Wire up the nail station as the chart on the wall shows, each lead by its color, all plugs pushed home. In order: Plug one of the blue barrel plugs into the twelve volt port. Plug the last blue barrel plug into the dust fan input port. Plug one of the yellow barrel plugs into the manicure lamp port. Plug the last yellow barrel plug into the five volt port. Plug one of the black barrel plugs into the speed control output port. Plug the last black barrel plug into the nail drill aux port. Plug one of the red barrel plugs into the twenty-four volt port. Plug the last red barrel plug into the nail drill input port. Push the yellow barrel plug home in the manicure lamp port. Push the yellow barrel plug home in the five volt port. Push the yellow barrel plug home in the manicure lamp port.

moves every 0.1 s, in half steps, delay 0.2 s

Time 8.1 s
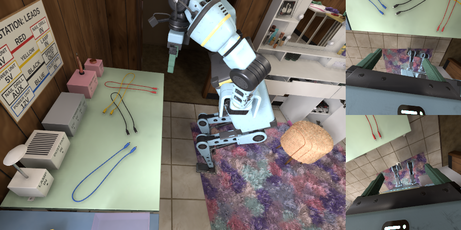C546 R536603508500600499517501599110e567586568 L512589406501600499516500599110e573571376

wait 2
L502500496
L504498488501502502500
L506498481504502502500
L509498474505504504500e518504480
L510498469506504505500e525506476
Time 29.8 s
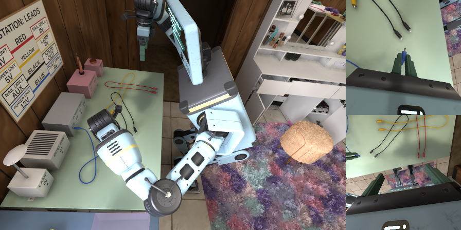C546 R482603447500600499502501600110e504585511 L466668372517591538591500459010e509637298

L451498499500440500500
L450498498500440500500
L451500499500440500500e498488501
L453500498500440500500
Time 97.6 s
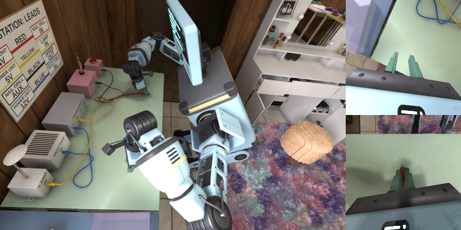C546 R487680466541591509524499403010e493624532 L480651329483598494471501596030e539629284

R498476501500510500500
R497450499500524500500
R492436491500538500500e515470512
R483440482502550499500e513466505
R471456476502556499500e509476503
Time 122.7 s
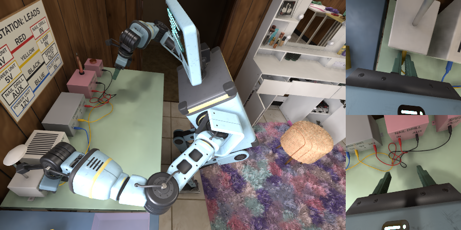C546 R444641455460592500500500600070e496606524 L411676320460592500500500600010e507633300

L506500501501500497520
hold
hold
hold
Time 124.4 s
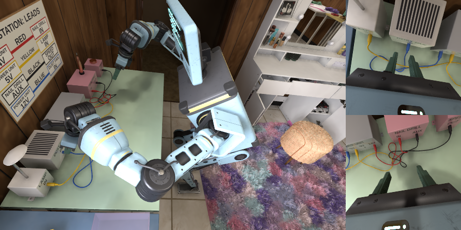C546 R444641455460592500500500600070e496606524 L419660353460592499500501600030e501625308

L487496613e456486574
L486498611
L487502606499500503500
L489506597
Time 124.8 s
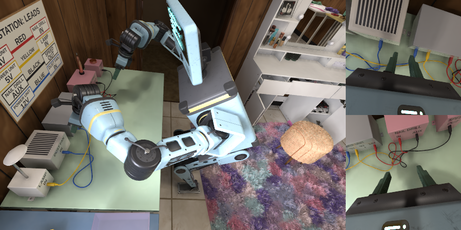C546 R444641455460592500500500600070e496606524 L416660380460591499499500600030e489621327

L493516568
L494522538
L497520514
L501514504
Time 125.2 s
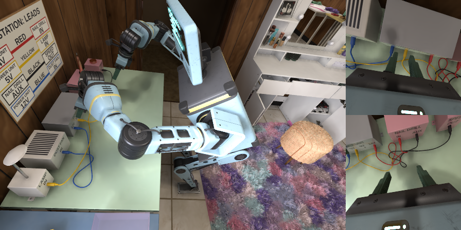C546 R444641455460592500500500600070e496606524 L414661397459591499499501600030e484622338

L500508500
Le502494499
hold
hold
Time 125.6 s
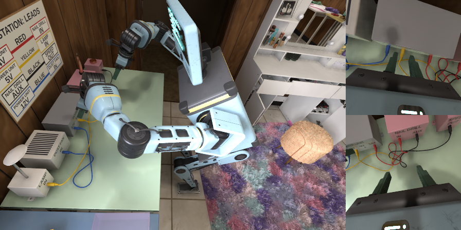C546 R444641455460592500500500600070e496606524 L414665399459591499499501600030e483623339

hold
hold
L497524499501502502495
L493548497501502502494
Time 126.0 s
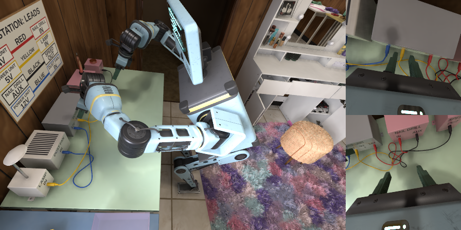C546 R444641455460592500500500600070e496605524 L414665399458591499499500600030e484623339

L493554497
L496542501
L498524501
hold
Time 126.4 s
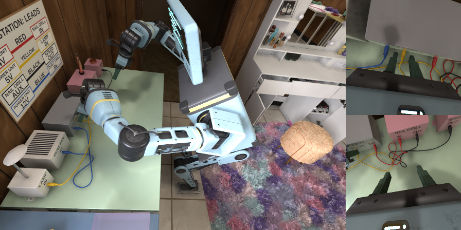C546 R444641455460592500500500600070e496605524 L413673399458591500500500600026e483627338

hold
L500500500500500500476
hold
hold
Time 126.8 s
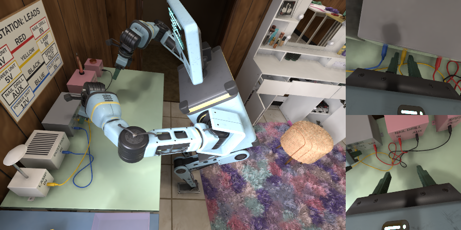C546 R444641455460592500500500600070e496605524 L412676399458591500500500600018e483629338

hold
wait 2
L493500500
L486500500
L483500500
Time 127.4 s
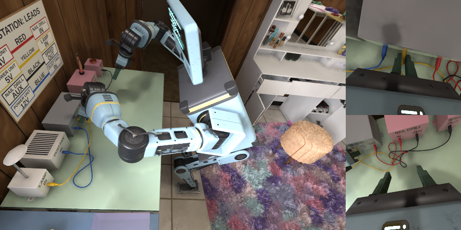C546 R444641455460592500500500600070e496605524 L412676399458591500500500600011e483629338

hold
hold
L497500499501500502500
L506500498500500500500
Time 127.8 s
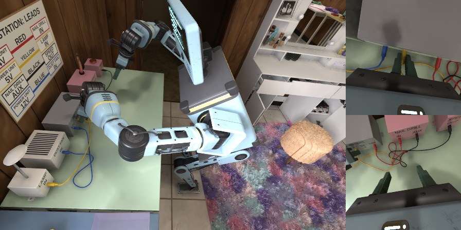C546 R445640455460592500500500600070e496605524 L412676399460591500500500600011e483629339

L509500499
L507500500501500497500
hold
hold
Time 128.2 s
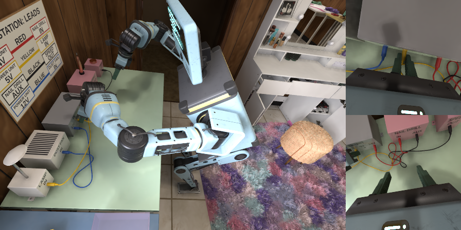C546 R444641455460592500500500600070e496605524 L412676399459591500500500600011e483629338

L507500500499500498519
hold
hold
hold
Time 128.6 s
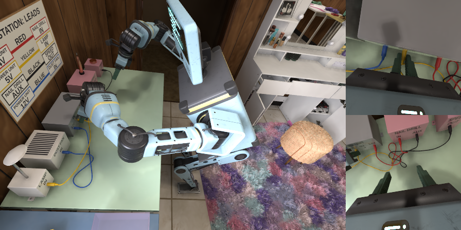C546 R444641455460592500500500600070e496605524 L413676399460591500500500600019e483629338

L501498502
L510478500e502482499
L523454499e508470490
L544438494e515466475
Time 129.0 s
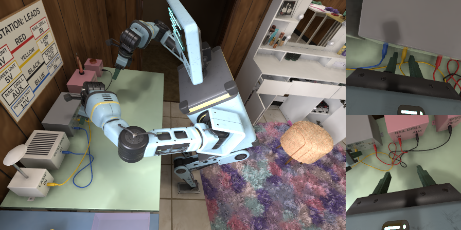C546 R444641455460592500500500600070e496606524 L414674399460592500500500600030e483627338

L563432486500500500510e522464461
L575440468e531470445
L578448452500500500510e540472431
L579460439
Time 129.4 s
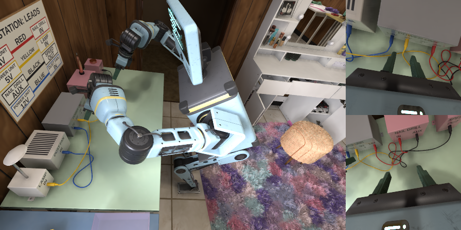C546 R444641455460592500500500600070e496606524 L426660395459591500500500600040e488620330

L576460434501500497509
L576462434
L578464433499500498509
L576464431
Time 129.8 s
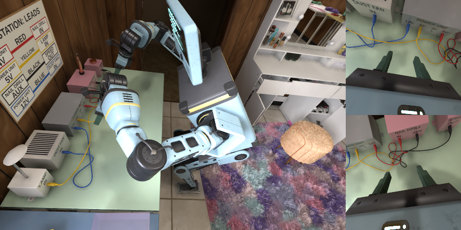C546 R444641455460592500500500600070e496606524 L443651382460592500501500600057e498617314

L572466434502500499504e565494439
L557474449
L543482464
L521490481499500498500
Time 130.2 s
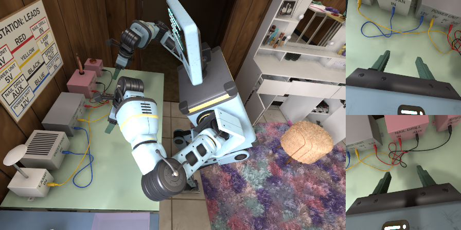C546 R444641455460592500500500600070e496606524 L457645370459591501501499600070e508617304

hold
L500500500
hold
L498502497500500500496
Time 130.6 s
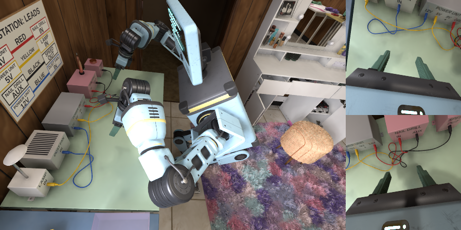C546 R444641455460592500500500600070e496606524 L461643366460592501501500600070e513617299

L482506481
L462514463500500500493
L445520443
L430524429498500501493
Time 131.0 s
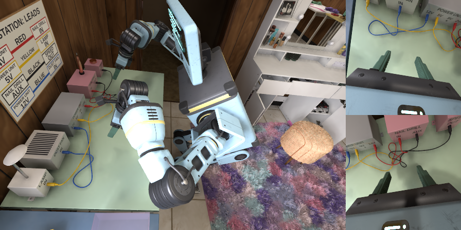C546 R444641455460592500500500600070e496606524 L457644362460592501501500600059e514619298

L425526425499500503500
L423526422499498503493e509518489
L423526422e502510496
L423526422499500503493
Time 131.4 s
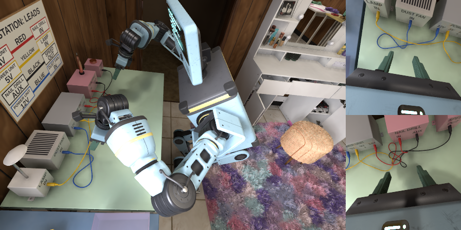C546 R444641455460592500500500600070e496606524 L441650347460592500500500600045e516624295

L423526422
L424526424499500503493
L427528429
L434532438
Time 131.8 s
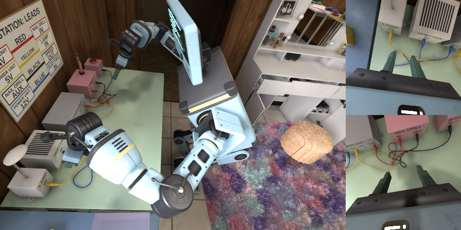C546 R444641455460592500500500600070e496606524 L426655332459591500501500600032e514626296

L455532458
L477530480
L490520492
L498512497
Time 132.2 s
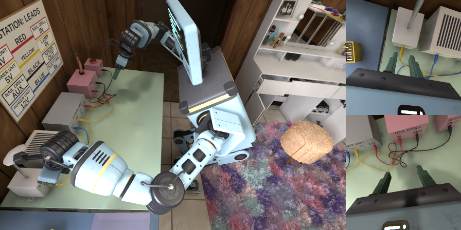C546 R444641455460592500500500600070e496606524 L414663320459591500501500600031e509630299

L500506500
hold
hold
L500500500
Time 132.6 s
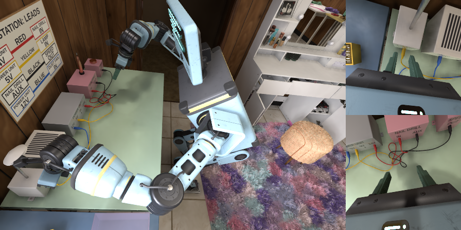C546 R444641455460592500500500600070e496606524 L414665320458591500501500600031e510630299

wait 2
L491526501500500500494e497504502
L483550504501500502493e495508503
L485554503e492516503
L491542501
L498524501
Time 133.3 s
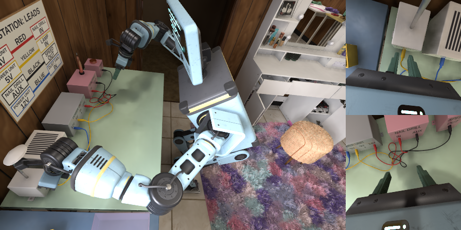C546 R444641455460592500500500600070e496606524 L412671320458591500500500600024e509632299

L501506502
hold
L500502500500500500476
hold
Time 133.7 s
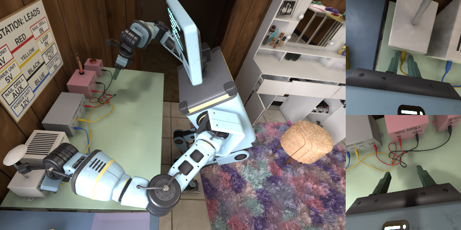C546 R444641455460592500500500600070e496606524 L411676320458591501501500600024e509634299

hold
hold
hold
hold
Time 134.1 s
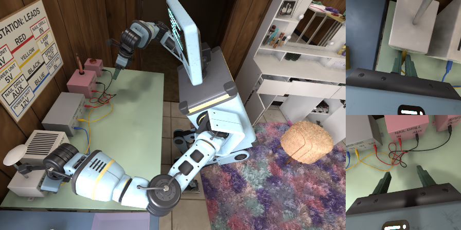C546 R444641455460592500500500600070e496606524 L412676320458591500500500600010e509634299

L490498500
L483498500
L481500501
hold
hold
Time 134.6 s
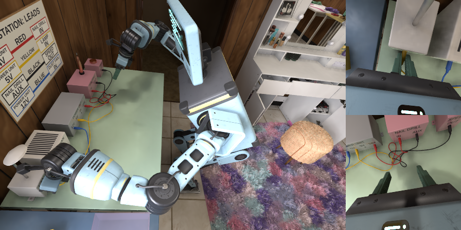C546 R445640455460592500500500600070e496606524 L411676320460591501501500600010e507634300

L490500500499500503500
L496500501499500503520
L497500499
hold
hold
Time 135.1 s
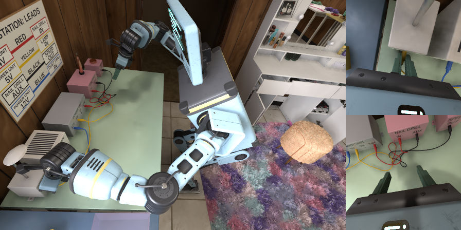C546 R444641455460592500500500600070e496606524 L411676321460591500501500600020e507634300

L503496501
L510478500
L520456501
L542440501
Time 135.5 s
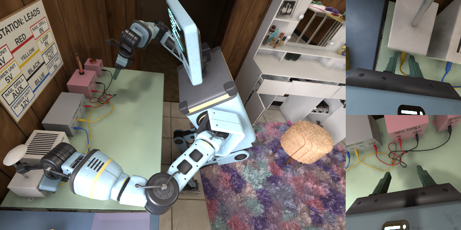C546 R444641455460592500500500600070e496606524 L411676320459591500501500600030e507634300

L563434503500500500511
L577436506e551480465
L582442514500500500514e550482471
L586446519e551486472
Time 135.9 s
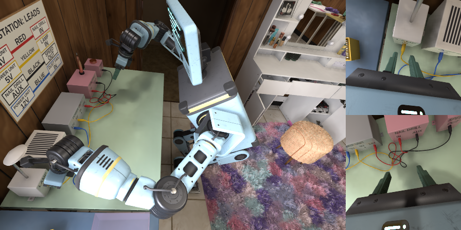C546 R444641455460592500500500600070e496606524 L422662321458591500500500600041e516629294

L588450520501500497512
L588450520
L584456520501500497505
L569464516
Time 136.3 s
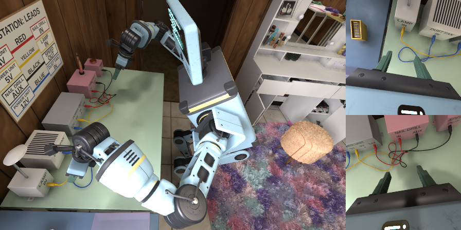C546 R444641455460592500500500600070e496606524 L440650324458591500500500600065e527627288

L548474511
L526486506
hold
hold
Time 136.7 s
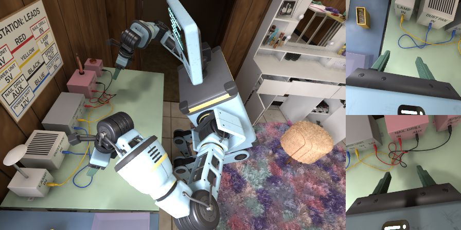C546 R444641455460592500500500600070e496606524 L453643327459591500500500600070e532627286

hold
hold
hold
hold
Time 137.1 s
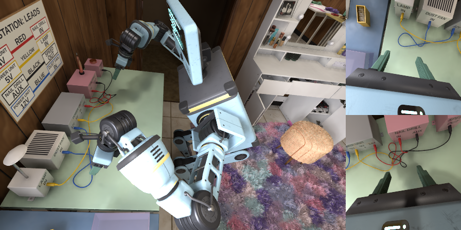C546 R444641455460592500500500600070e496606524 L453643328459591500500500600070e532627286

hold
hold
hold
hold
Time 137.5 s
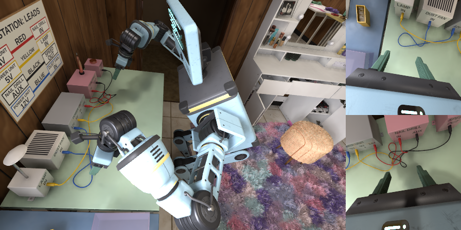C546 R444641455460592500500500600070e496606524 L453643328459591500500500600070e532627286

hold
hold
hold
hold
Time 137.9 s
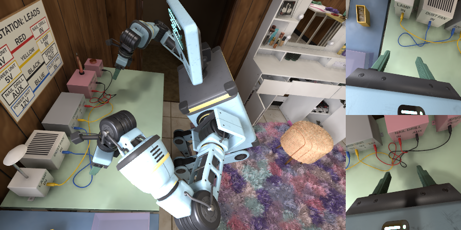C546 R444641455460592500500500600070e496606524 L453643328459591500500500600070e532627286

done
